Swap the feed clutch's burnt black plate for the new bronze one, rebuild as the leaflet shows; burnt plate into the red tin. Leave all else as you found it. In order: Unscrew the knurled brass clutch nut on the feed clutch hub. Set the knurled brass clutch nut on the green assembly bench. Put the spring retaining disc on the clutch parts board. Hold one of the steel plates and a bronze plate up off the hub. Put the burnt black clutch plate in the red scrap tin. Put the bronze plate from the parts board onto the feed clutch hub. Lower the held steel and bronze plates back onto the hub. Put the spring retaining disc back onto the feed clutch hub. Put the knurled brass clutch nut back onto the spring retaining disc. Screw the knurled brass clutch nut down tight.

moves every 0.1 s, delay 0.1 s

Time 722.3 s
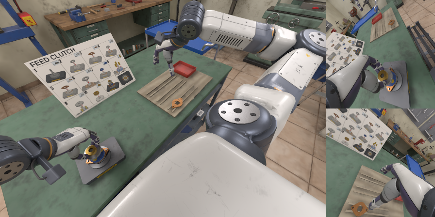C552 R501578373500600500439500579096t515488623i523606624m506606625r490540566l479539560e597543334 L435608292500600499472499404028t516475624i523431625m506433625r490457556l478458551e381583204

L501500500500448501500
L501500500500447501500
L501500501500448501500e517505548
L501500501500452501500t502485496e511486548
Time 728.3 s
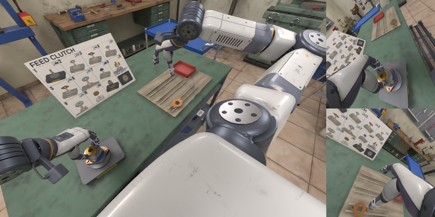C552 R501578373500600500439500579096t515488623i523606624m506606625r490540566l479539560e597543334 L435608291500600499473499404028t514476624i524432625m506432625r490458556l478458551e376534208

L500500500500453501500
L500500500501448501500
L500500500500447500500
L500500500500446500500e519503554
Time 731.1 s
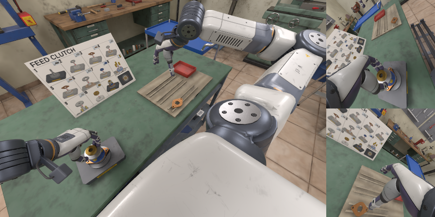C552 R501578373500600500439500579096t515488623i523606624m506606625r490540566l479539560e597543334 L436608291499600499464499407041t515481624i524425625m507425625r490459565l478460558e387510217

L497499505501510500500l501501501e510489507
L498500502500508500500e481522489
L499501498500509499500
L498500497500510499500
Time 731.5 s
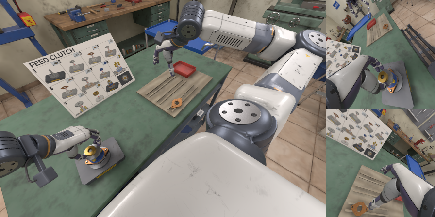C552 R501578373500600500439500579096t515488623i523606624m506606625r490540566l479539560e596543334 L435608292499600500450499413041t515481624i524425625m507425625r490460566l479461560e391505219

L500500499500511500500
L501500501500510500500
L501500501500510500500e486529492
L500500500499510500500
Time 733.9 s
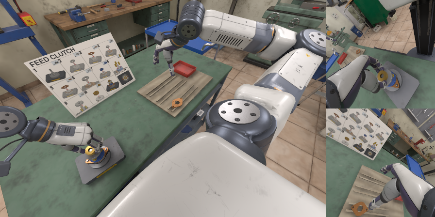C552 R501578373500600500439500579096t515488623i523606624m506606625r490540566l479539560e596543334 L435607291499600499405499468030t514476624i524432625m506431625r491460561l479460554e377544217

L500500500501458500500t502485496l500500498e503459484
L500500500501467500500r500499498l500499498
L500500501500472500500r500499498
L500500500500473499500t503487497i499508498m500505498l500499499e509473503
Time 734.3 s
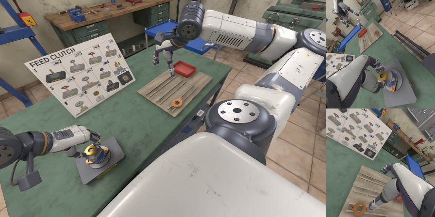C552 R501578373500600500439500579096t515488623i523606624m506606625r490540566l479539560e596543334 L435608291499600500440499420029t514476624i524432625m506432625r490459557l479460552e379526210

L500500499500472499500r500499499l500499499e501496498
L500500500500471500500e492523495
L500500500500470500500i498508498m500506498r500498499e489540496
L499500500500465500500t504485497m500507498l500499500e493540505
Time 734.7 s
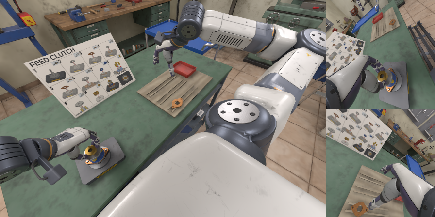C552 R501578373500600500439500579096t515488623i523606624m506606625r490540566l479539560e597543334 L435608291500600500470499405029t514476624i524432625m506431625r490458556l478459551e378527209

L500500500500457501500i498509498
L500500501500451501500
L500500501500448500500e511510544
L500500500500446500500
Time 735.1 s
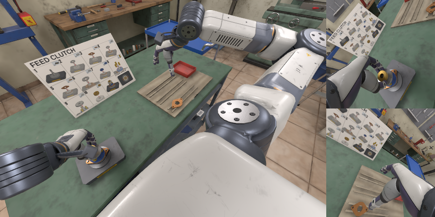C552 R501578373500600500439500579096t515488623i523606624m506606625r490540566l479539560e597543334 L435608291501600500539500408029t515476624i524432625m506432625r490457556l478458551e378540220

L500500500500446501500e523500555
L500500500499445501500e526501553
L500500500499446501500e531490549
L500500500499445501500t504484496m500506498e534479544
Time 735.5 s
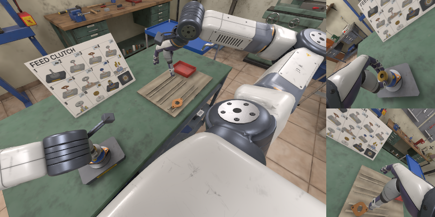C552 R501578373500600500439500579096t515488623i523606624m506606625r490540566l479539560e596543334 L435608291501600501587500451029t514476624i524432625m506432625r490457556l478458551e385541236

L500500500499446501500e535469537
L500500500498449501500e533470529
L500500500499457500500e523482519
L500499500499469500500t503490498i499505499m500504499
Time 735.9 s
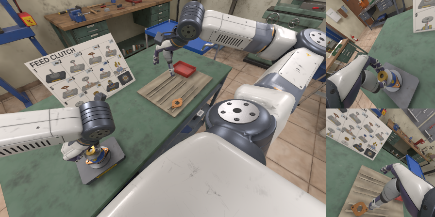C552 R501578373500600500439500579096t515488623i523606624m506606625r490540566l479539560e596543334 L435608292499600501598501521029t514476624i524432625m506432625r490457556l478458551e398531251

L500500500499488500500t500499500i500501500m500501500
L500500500499506500500t500502500i500498500m500498500
L500500500499524499500t500504500i500496500m500496500
L500500500499537499500t500505500i500494500m500495500r500501501l500501501
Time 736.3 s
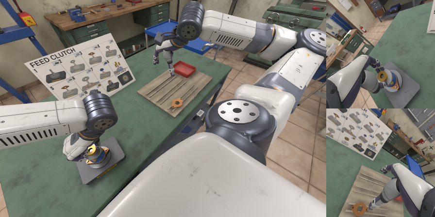C552 R501578373500600500439500579096t515488623i523606624m506606625r490540566l479539560e597543334 L435608292499600501595501530033t515478624i524431626m506430625r490457556l478458551e401529253

L500500499499548500500m500496500r500501502l500500503e487485480
L500500499500555500500t501501500r500502506l500501504
L500500499500557500500r500501504l501503504e478485464
L500500499500558500500l501502505
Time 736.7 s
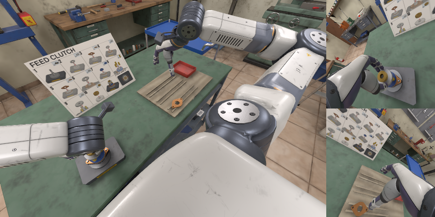C552 R501578373500600500439500579096t515488623i523606624m506606625r490540566l479539560e597543334 L435608292500600500593500463041t515482624i524425626m506425625r490459560l478459554e396524245

L500499500500559500500r500502503e473492450
L500500500500558499500r500502503
L500500499500558499500r500501503l500500502e480494447
L499500499500555499500
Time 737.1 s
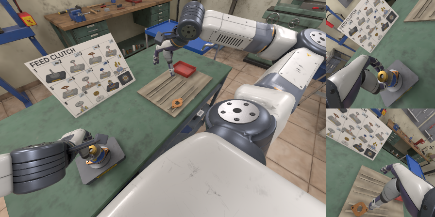C552 R501578373500600500439500579096t515488623i523606624m506606625r490540566l479539560e597543334 L435608291499600499535499406041t515481624i524425626m506425625r490461564l479461559e386521227

L499499500500549499500r500499501
L500500501500545499500r500499501e515465494
L501500501500536499500
L499498503501522499500e535454520
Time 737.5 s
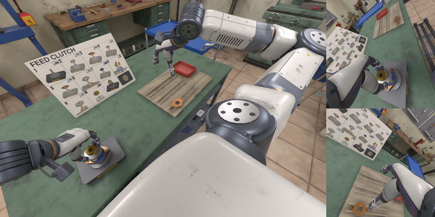C552 R501578373500600500439500579096t515488623i523606624m506606625r490540566l479539560e597543334 L436608291499600499467499405041t515481624i524425626m506425625r490460565l478461560e386513216

L497498505501512500500e511487507
L498499502500510500500e482522489
L499501498499511499500
L498501498500512499500
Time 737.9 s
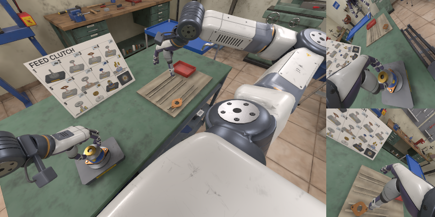C552 R501578373500600500439500579096t515488623i523606624m506606625r490540566l479539560e596543334 L435607292499600500449499414041t515481624i524425626m506425625r490460566l478461560e390506218

L500500500500512500500
L501500501500512500500e483533490
L501500500500512500500e486532492
L499500500500511500500e488530493
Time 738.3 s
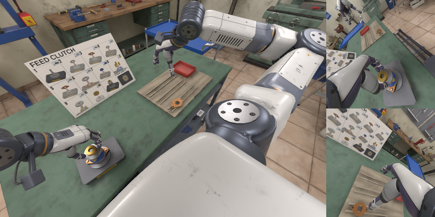C552 R501578373500600500439500579096t515488623i523606624m506606625r490540566l479539560e596543334 L435608291500600500436499423041t515481624i524425626m506425625r490460566l478461560e381520213

L499500500500516500500e490534497
L500500500500529500500e489556502
L501501500500543500500
L499501500500552500500
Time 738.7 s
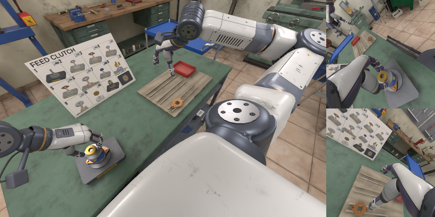C552 R501578373500600500439500579096t515488623i523606624m506606625r490540566l479539560e597543334 L435608292499600500415499448041t515481624i524425626m506425625r490460566l478461560e377536212

L500500501499555500500t500495500i500506500m500505500
L501499501499550500500
L501500501499540500500t500495500i500507500m500505500e513506534
L500500500500524500500t500496500i500507500m500505500
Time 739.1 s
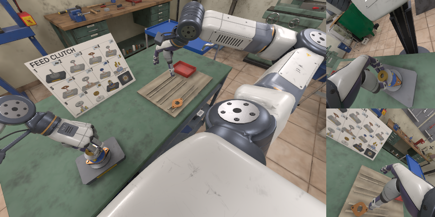C552 R501578373500600500439500579096t515488623i523606624m506606625r490540566l479539560e597543334 L435608291500600500401500516033t515478624i524430626m506430625r490460566l478461560e379550224

Lt500501500i500501499m500505500
Lt500499500i499503499m500501500
Lt500493499i499506499m500502499l500500499
Lt500485497i499509498m500505498r500500497l501500497
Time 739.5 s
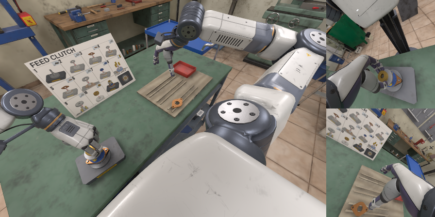C552 R501578373500600500439500579096t515488623i523606624m506606625r490540566l479539560e597543334 L435608291500600500405500530031t516478625i524432626m506432626r490460566l478461560e381550229

L500500500500494500500t501482495i499512497m500508496
L500500500500481500500m500508497r500500497l501499497
L499500500500467500500t501482495i498512497m500509497r500500497l501500498e490493474
L499500500500456501500l500500498
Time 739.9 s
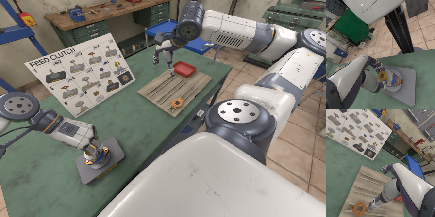C552 R501578373500600500439500579096t515488623i523606624m506606625r490540566l479539560e597543334 L435608291500600500401500513028t515476624i525433626m506432625r491460562l479460556e380550226

L499500500500450501500t502482496r500500497l500500498
L499500500501447500500e493474465
L499500500501451500500t503482496r499500497l500499498e498462474
L499500500501460500500e504458487
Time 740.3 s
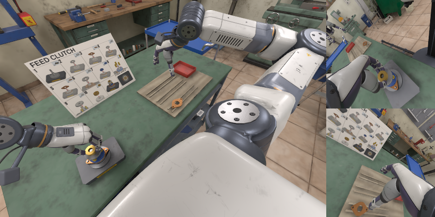C552 R501578373500600500439500579096t515488623i523606624m506606625r490540566l479539560e597543334 L435608292499600499415499447028t514476624i525433626m507432625r491460559l479460554e376543213

L499500500501467500500
L500500500500469500500t503482495r500499499l500499498e507469499
L500501499500470500500e501493498
L500501499500469500500e494518495
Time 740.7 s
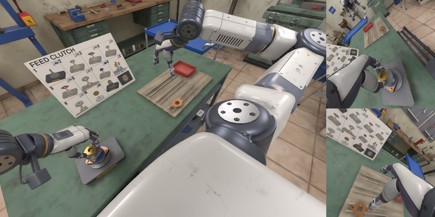C552 R501578373500600500439500579096t515488623i523606624m506606625r490540566l479539560e596543334 L435607291499600499449499414028t514476624i524433626m507432625r490459557l478459552e378528209

L500500499500467500500t504482495i498511497r500498499e492538498
L500500500500463500500e493539504
L500500500500456500500
L500500500500451501500
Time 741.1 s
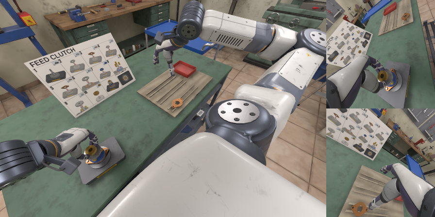C552 R501578373500600500439500579096t515488623i523606624m506606625r490540566l479539560e597543334 L435607292500600500495500400028t515476624i524433626m507432625r490458556l478458551e376538209

L500500500500447501500
L500500500500446501500e518504554
L500500500500446501500e523498556
L501500500499446501500e528498555
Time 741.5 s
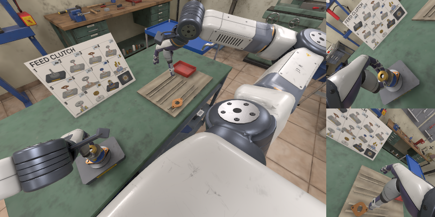C552 R501578373500600500439500579096t515488623i523606624m506606625r490540566l479539560e597543334 L435607292500600500563500422028t515476624i524433626m507433625r490457556l478458551e380544225

L501500500499446501500e531486550
L501500500499446500500e534467543
L501500500499446501500e536461537
L501500500499449501500e535464529
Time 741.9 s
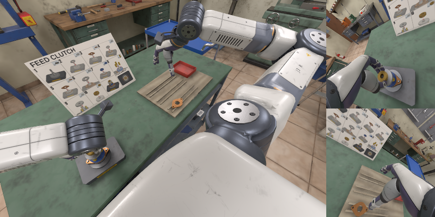C552 R501578373500600500439500579096t515488623i523606624m506606625r490540566l479539560e597543334 L435607292500600501599500487028t515476624i524434626m506433625r490457556l478458551e392537245

L501499500499457500500t505481495e525478519
L500499500499469499500t503489498i499506499m500505499
L500500500499488499500t501498500i500501500m500501500
L500500500499506500500t500502500i500498500m500498500
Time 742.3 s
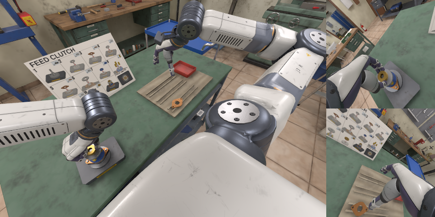C552 R501578373500600500439500579096t515488623i523606624m506606625r490540566l479539560e597543334 L435607291500600501592500538029t514477624i524433626m506432626r490457556l478458551e402528253

L501500500499524500500t500503500i500496500m500496500
L501500500499537500500t500506500i500491500m500493500r500501501l500501501
L500500500499548500500i500493500r500503503l501502503e488485481
L500500499499555500500t500501500i499497500r500502506l501502505
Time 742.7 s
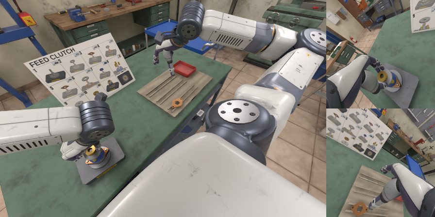C552 R501578373500600500439500579096t515488623i523606624m506606625r490540566l479539560e596543334 L435607291499600500600501501040t515482624i524426626m506427626r490458557l478459551e400526250

L500500499500557500500e478487465
L500500499500558499500r500500503
L500500500500558499500r500500502l500500502e472492449
L500500500500559500500r500500502
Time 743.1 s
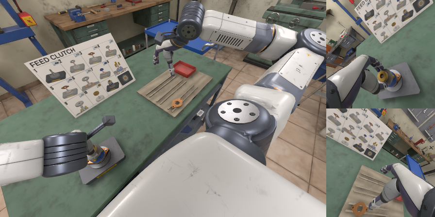C552 R501578373500600500439500579096t515488623i523606624m506606625r490540566l479539560e597543334 L435607292500600500563500422041t515482624i523425626m506425626r490460563l479461556e389521232

L500500499500559500500i500500499r500500502l500500502e480494448
L499500499500555499500r500500502l500500502
L499500500500549499500r500500502e500481473
L500500500500543499500
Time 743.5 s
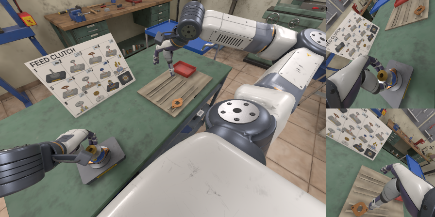C552 R501578373500600500439500579096t515488623i523606624m506606625r490540566l479539560e597543334 L435608291499600499498499400041t515481624i523425625m506425626r490460565l479461559e384518218

L501499501500535499500
L500498502500523499500
L497498505501513500500e521476513
L498499503501509500500e489513494
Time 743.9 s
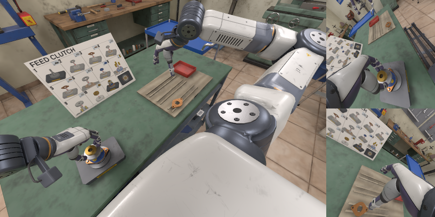C552 R501578373500600500439500579096t515488623i523606624m506606625r490540566l479539560e597543334 L435607291499600500456499410041t515481624i524425625m506425626r490460566l478461559e393503219

L499500500500510499500e471535483
L498501497499511499500
L499501498500511500500
L501500500500511500500
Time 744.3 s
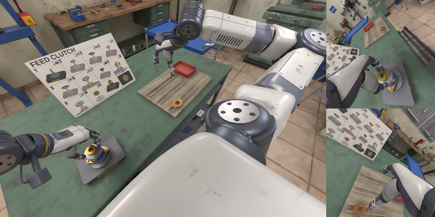C552 R502578373500600500439500579096t515488623i523606624m506606625r490540566l479539560e597543334 L435607292500600500444500417042t515482624i524425625m506425626r490460566l478461559e387512216

L502499501500511500500e484532490
L500500500500511500500
L499501500500510500500e490527495
L499501500500516500500e489536496
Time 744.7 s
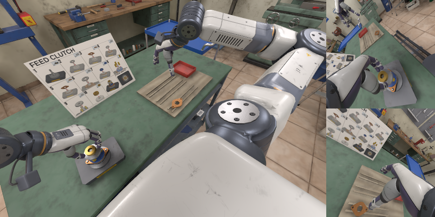C552 R501578373500600500439500579096t515488623i523606624m506606625r490540566l479539560e597543334 L435607291499600500432500427042t515482624i524425625m506425626r490460566l478461559e380523211

L500500500499531500500e488556501
L500500500499544500500
L500500500500553499500
L500500501500555499500t500495500i500504500m500506500
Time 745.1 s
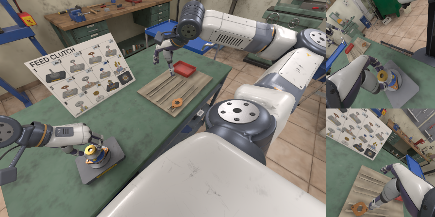C552 R501578373500600500439500579096t515488623i523606624m506606625r490540566l479539560e597543334 L435607291499600500406499465041t515482624i524425625m506425626r490460566l478461559e376542213

L501500501500549500500
L501500501499539500500t500495500i500504501m500506500e513504534
L501500500499522501500t500496500i500504501m500506500
L500500500500509501500t500501500i500505500m500501500
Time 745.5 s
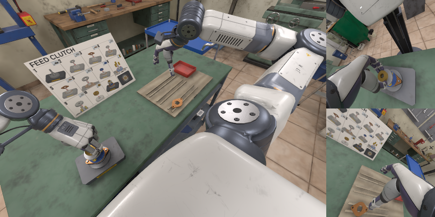C552 R501578373500600500439500579096t515488623i523606624m506606625r490540566l479539560e596543334 L435607291500600500404500527033t515477625i524429626m506430626r490460566l478461559e380550227

Li500507499m500500499
L499500500500500500500t500493499i500504499m500504499
Lt501487497i499507498m500508497r500500497l501500498
L499500501500493500500t502483496i499508497m500509497
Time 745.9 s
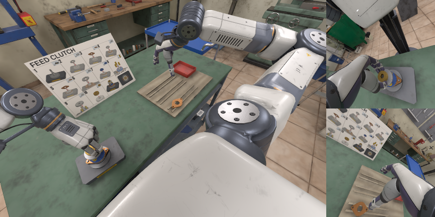C552 R501578373500600500439500579096t515488623i523606624m506606625r490540566l479539560e597543334 L435607291500600500405500530030t515477625i524432626m506431626r490460566l478461559e381549229

L500500500500480500500t501487497i499508498r500500497l501499497
L500500500500465500500r500500497e489493471
L499500500500454501500m499507498r500500497l500500498
L499500500500449501500r500500497l500500498
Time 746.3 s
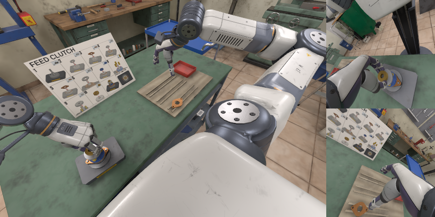C552 R501578373500600500439500579096t515488623i523606624m506606625r490540566l479539560e597542334 L435607292499600500400499497029t515476624i524432625m507432625r490460562l479460556e379548223

L499500500501448500500t502485497i498508498m499509498r500500497l500500498e493474465
L499500500501452499500t502483496i498510498m500510497l500499498e499461476
L499500500501460500500r500499498l500499498
L500500500501467500500i499510497l500499498
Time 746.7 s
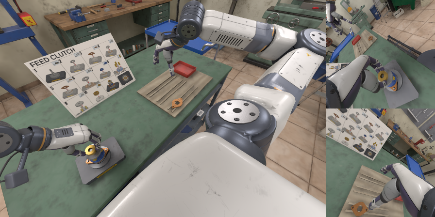C552 R501578373500600500439500579096t515488623i523606624m506606625r490540566l479539560e597543334 L435607292500600499425499434029t515476624i524432626m506432626r490460559l479460553e376538211

L500501499500470500500r499499498e507472499
L500501499500469500500t501487497i499507498m499507497l500499499e501494498
L500501499500468500500r500499499e495520497
L500500499500467500500t502485497i499508498m500508497r500498499e491537497
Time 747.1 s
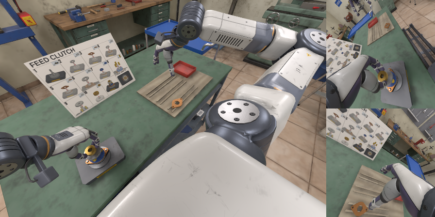C552 R501578373500600500439500579096t515488623i523606624m506606625r490540566l479539560e596543334 L435607291500600500460499408029t514476624i524433625m506432625r490459557l478458551e378528209

L499500500500463500500t503483496m500509497e495538507
L499500500500456501500t503483496i498509498m500510497
L500500500500450501500
L500500500500447501500
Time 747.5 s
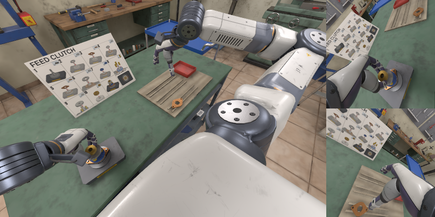C552 R501578373500600500439500579096t515488623i523606624m506606625r490540566l479539560e597543334 L435607291500600499514500401029t515476624i524432626m506432625r490457556l478458551e376540212

L500500500500447500500e519503553
L500500500500446500500e525498556
L500500500500445501500e528497554
L501500500499446501500e533483550
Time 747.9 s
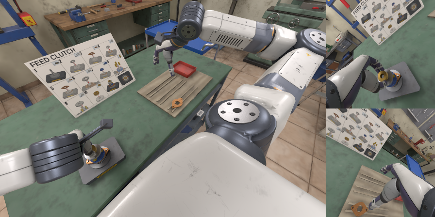C552 R501578373500600500439500579096t515488623i523606624m506606625r490540566l479539560e597543334 L435607291501600501578500437029t515476624i524432626m506433625r490457556l478458551e383543231

L501500500499446501500e535464543
L500500500499446500500e537462536
L500500500499450500500e531470526
L500500500499458500500e523482518
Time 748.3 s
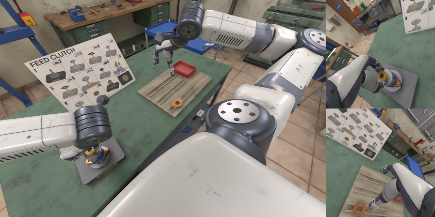C552 R501578373500600500439500579096t515488623i523606624m506606625r490540566l479539560e596543334 L435607291500600501600500507029t515476624i523432626m506432626r490457556l478458551e396532248

L500500500499471500500t501490498i500505499m500505498
L500500500499489500500t500499500i500501500m500501500
L500500500499508499500t500502500i500498500m500498500
L500500500500526499500t501504500i499496500m500496500e498489493
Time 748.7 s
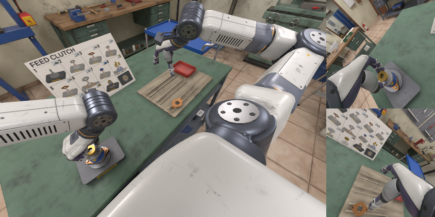C552 R501578373500600500439500579096t515488623i523606624m506606625r490540566l479539560e597543334 L435607291499600500593501537031t514477625i524432626m506432626r490457556l478458551e402528253

L500500500500539500500t500505500i500493500m500493500r500501502l500501501
L500500500500549500500t500504500m500494500r500502504l500502503
L500500499499555500500t500501500i500497500m500497500r500501503l501503504e481487471
L500500499500558500500r500501506l501501505
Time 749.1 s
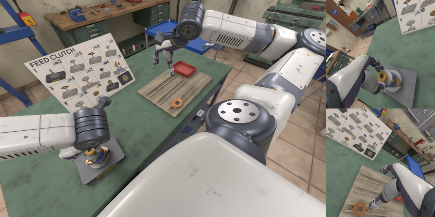C552 R501578373500600500439500579096t515488623i523606624m506606625r490540566l479539560e596543334 L435607292500600500598500480042t514482625i524425626m506425626r490459559l478460553e399524248

L500500499500558500500e474490456
L500499500500558499500r500501504l500500503
L500500500500558499500r500500502e475495447
L500500499500558499500r500500502l500500502
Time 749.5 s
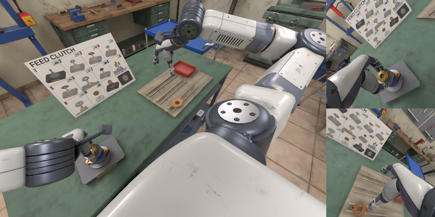C552 R501578373500600500439500579096t515488623i523606624m506606625r490540566l479539560e597543334 L435607292500600499552500415042t515482625i523425626m506425626r490460564l479461558e389520231

L500500499500555499500e490489459
L499500500500549499500
L500500500500543499500e517465495
L501499501500534499500
